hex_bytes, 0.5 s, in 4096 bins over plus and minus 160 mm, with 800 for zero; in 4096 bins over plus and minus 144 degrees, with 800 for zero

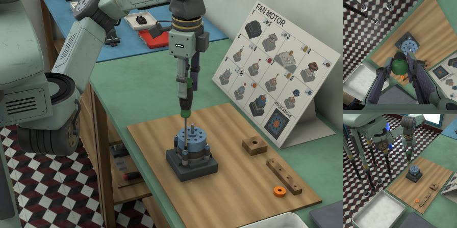R 33 590 1006, 0 100 0, 36 0 93, 31. Base. Camera 864, 0 55 83, 100 0 0

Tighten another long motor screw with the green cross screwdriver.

7F67F378B7FF800704D12800800800
